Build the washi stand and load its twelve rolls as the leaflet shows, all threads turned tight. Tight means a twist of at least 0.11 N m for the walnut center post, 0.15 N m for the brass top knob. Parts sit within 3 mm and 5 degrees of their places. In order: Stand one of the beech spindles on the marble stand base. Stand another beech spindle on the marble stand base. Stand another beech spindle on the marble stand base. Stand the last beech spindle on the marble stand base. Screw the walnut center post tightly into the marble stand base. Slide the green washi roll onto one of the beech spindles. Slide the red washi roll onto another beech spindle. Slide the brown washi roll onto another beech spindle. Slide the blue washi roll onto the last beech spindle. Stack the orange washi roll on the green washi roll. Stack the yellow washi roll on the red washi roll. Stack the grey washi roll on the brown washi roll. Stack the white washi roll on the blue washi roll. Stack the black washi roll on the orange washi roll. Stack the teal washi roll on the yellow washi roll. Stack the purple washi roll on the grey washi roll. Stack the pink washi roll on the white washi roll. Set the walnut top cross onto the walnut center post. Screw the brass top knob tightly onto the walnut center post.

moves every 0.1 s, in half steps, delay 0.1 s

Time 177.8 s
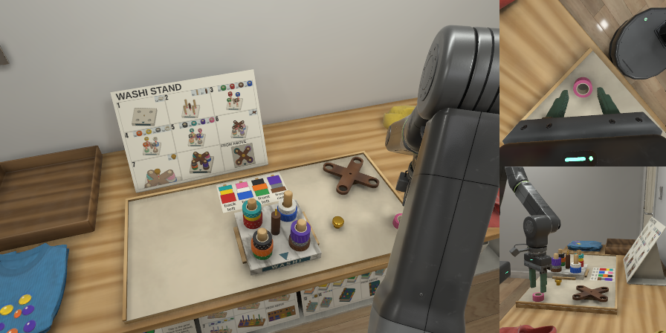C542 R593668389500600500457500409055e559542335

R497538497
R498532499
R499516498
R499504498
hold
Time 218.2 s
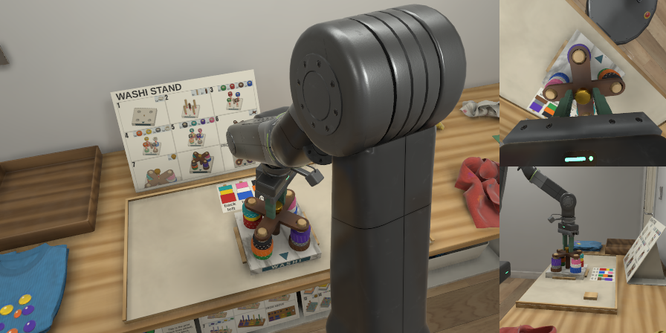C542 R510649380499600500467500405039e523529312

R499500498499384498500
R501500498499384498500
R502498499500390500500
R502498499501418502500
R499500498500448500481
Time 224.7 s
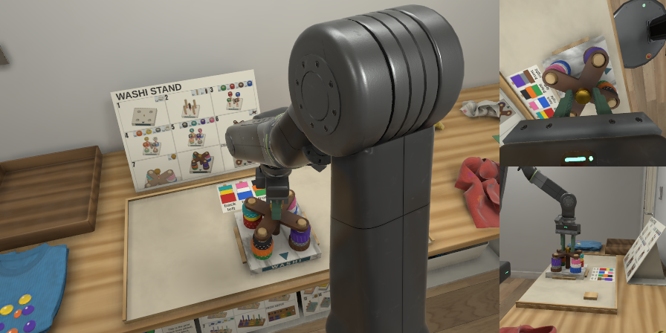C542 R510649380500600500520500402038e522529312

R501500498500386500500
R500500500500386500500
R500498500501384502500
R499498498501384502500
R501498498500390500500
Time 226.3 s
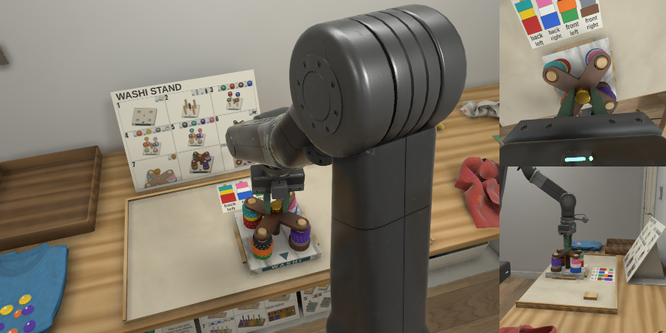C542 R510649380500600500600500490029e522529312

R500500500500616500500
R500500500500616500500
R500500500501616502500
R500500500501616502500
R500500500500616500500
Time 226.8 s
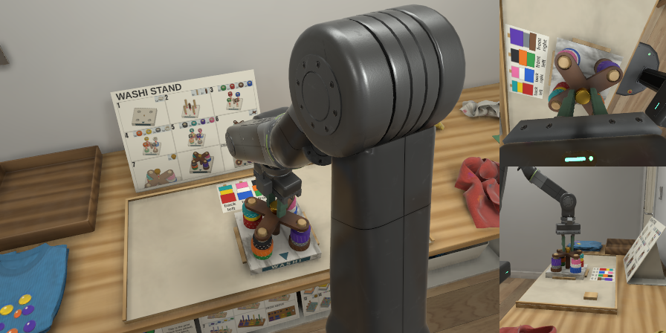C542 R510649380500600500538500407029e522529312

R500500500500616500500
R499500498500616500500
R499500498500618500500
R499500498500616500500
R500500500500616500500
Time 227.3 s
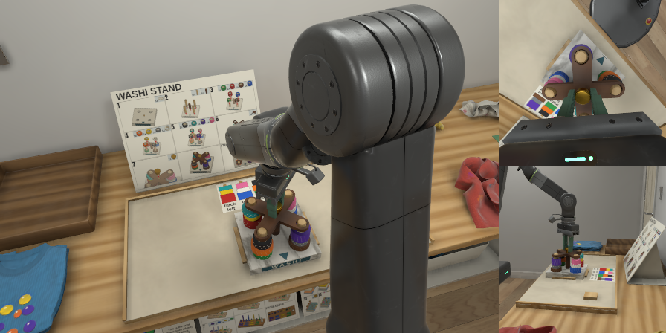C542 R510649380500600500435500424029e522529312

R502500499500616500500
R499500498502616499500
R499500498502616499500
R499500498500616500500
R499500498500616500500
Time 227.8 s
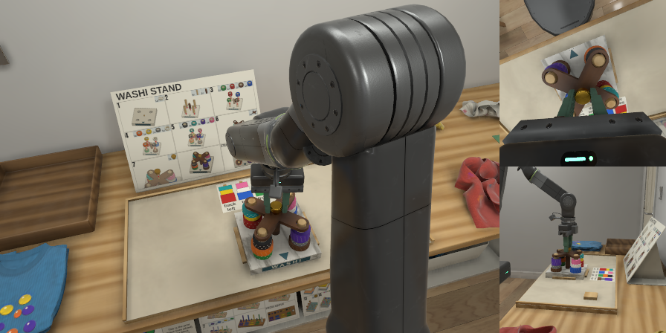C542 R510650380500600500402500522029e522529312

R499500498500618500500
R499500498500618500500
R499500498500616500500
R499500498500612500500
R499500498500598500500
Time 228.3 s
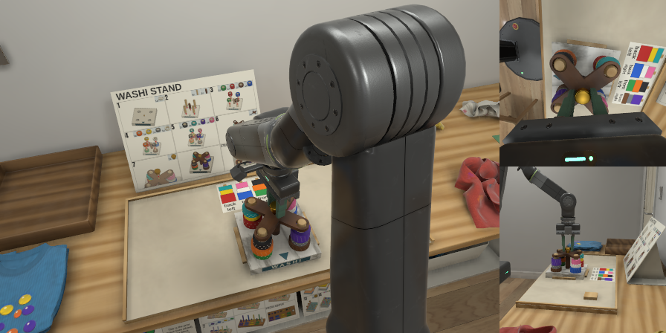C542 R510650380500600500474500597029e522529312

R500500500500582500500
R500500500500570500500
R499500498500560500500
R500500500500536500500
hold
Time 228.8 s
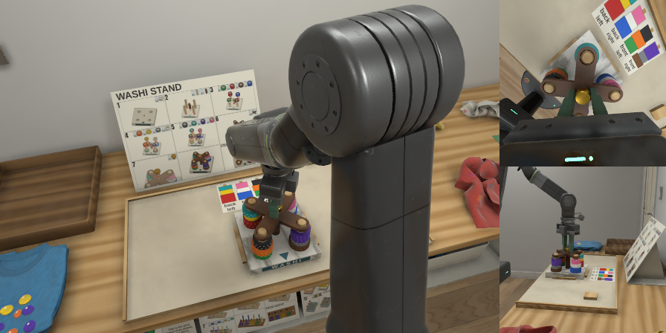C542 R509650380500600500538500592029e522529312

R501500498500506500500
hold
hold
R501500498500502500510
hold
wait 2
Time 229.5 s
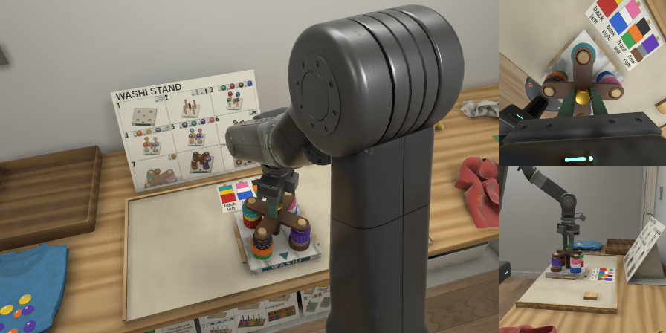C542 R509650380500600500540500591028e522529312

hold
hold
R500496500
R500486500
R501470498
R503444489
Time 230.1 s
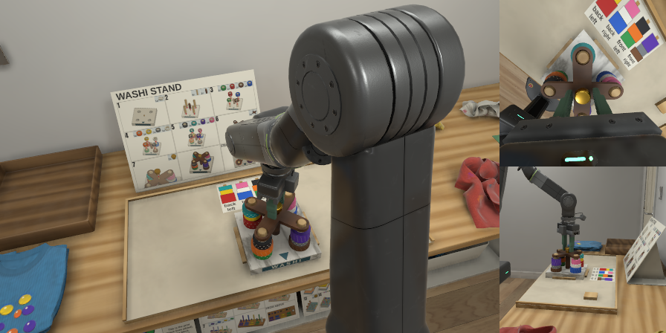C542 R510648380500600500541500591039e523528311

R506424476501500502522
R511418456
R517424440
R516448442
R513474453
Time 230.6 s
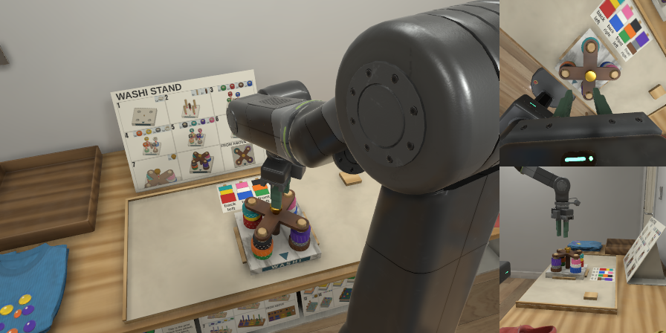C542 R512629370499600500541500591057e531522291

R506492476499500498500
R502500491
hold
hold
hold
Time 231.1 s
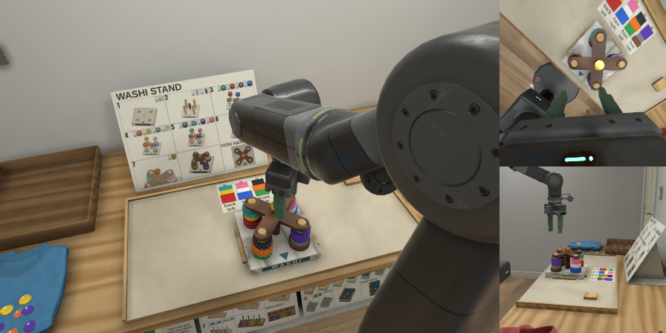C542 R513627365500600500541500591061e533521288

hold
hold
hold
hold
hold
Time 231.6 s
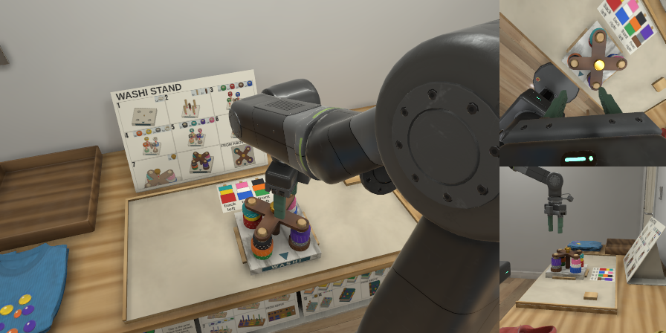C542 R513627365500600500541500591061e533521288

hold
hold
hold
hold
hold
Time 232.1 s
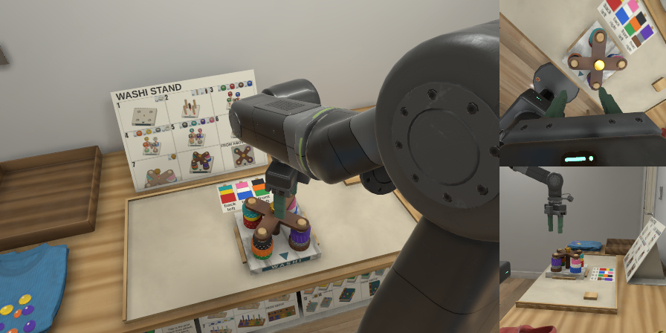C542 R513627365500600500541500591061e533521288

done
